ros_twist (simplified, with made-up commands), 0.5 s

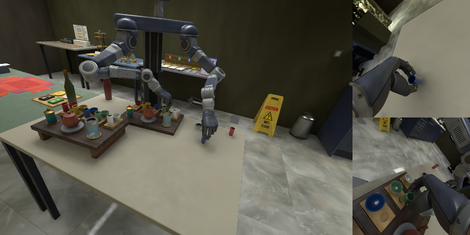R 301 -21 96, 1 0 -100, 27 96 0, 21, tips 14 28 124, 23 64 125, 6 64 125, -10 43 56, -22 42 51. L 605 116 52, 0 0 -100, -96 27 0, 25, tips 15 -26 125, 24 -67 126, 6 -65 126, -10 -40 66, -21 -40 59. Base. Camera 1197 -340 560, -79 36 -49, 37 92 9

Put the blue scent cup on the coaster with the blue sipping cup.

right_twist: {linear: {x: -0.001, y: -0.001, z: -0.019}, angular: {x: 0.00, y: 0.00, z: 0.00}}
right_gripper: {position: 0.006}
right_thumb: {thumb_x: 0.000, thumb_y: 0.000, thumb_z: 0.000}
right_index: {index_x: 0.000, index_y: 0.000, index_z: 0.000}
right_middle: {middle_x: 0.000, middle_y: 0.000, middle_z: 0.000}
right_ring: {ring_x: 0.000, ring_y: 0.000, ring_z: 0.000}
right_little: {little_x: 0.000, little_y: 0.000, little_z: 0.000}
left_twist: {linear: {x: 0.000, y: 0.000, z: 0.000}, angular: {x: 0.00, y: 0.00, z: 0.00}}
left_gripper: {position: 0.006}
left_thumb: {thumb_x: 0.002, thumb_y: -0.021, thumb_z: -0.008}
left_index: {index_x: -0.003, index_y: 0.006, index_z: -0.004}
left_middle: {middle_x: 0.000, middle_y: 0.006, middle_z: -0.006}
left_ring: {ring_x: 0.000, ring_y: 0.000, ring_z: -0.006}
left_little: {little_x: -0.001, little_y: 0.000, little_z: -0.004}
cmd_vel: {linear: {x: 0.000, y: 0.000}, angular: {z: 0.000}}
